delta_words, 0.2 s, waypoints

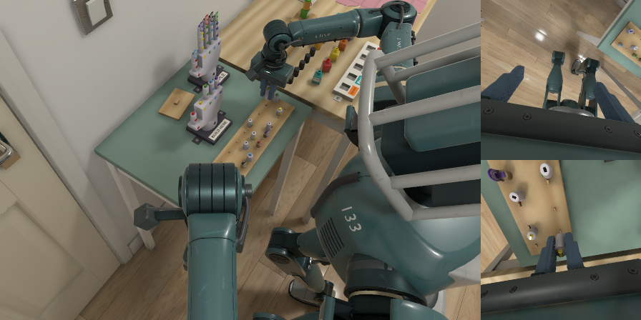R 124 811 757, 0 100 1, -85 -1 52, 15. L -11 567 189, 0 100 0, 25 0 97, 110. Base. Camera 877, 5 84 54, 100 -5 0

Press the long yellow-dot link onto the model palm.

R left 18 up 51 near 10 tipaway 0 close 15 B500500500
